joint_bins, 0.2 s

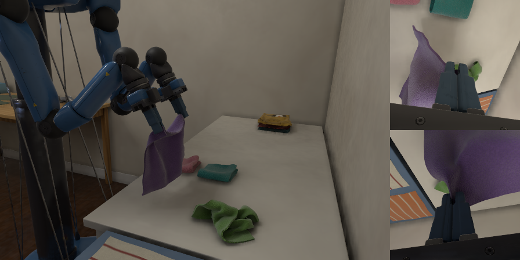R joints -18 10 127 -9 -109 13, 512 -113 1057, 47 0 -88, 0 100 0, 5. L joints -24 12 124 -12 -110 -72, 514 68 1062, 48 0 -88, 88 0 48, 5. Torso joints 736. Base. Camera 898 -823 1287, -34 90 -28, 93 36 2

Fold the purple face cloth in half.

128 128 128 128 128 128 0 128 128 128 128 128 128 0 128 128 128 128
